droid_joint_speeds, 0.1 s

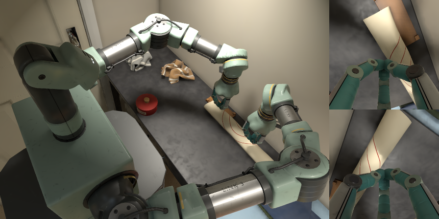R joints 98 23 -111 78 -104 88 26, 579 -140 944, 0 0 -100, -100 -2 0, 0, tips 0 -6 146, 5 3 147, -6 3 146. L joints 95 11 -104 71 -110 95 31, 581 41 951, 1 0 -100, 100 2 1, 0, tips 0 6 146, 5 -4 147, -6 -3 146. Torso joints 389. Base. Camera 36 -342 1732, 34 50 -80, 84 -55 2

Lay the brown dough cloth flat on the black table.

[0.07, 0.07, 0.02, 0.29, -0.03, 0.02, 0.20, 0.96, 0.000, -0.081, 0.045, 0.096, 0.055, 0.071, -0.090, 0.050, 0.070, 0.06, 0.28, 0.02, 0.24, -0.02, 0.08, 0.44, 0.96, 0.000, 0.075, 0.045, 0.095, -0.055, 0.075, -0.085, -0.050, 0.070, 0.000, 0.000, 0.000, 0.00]
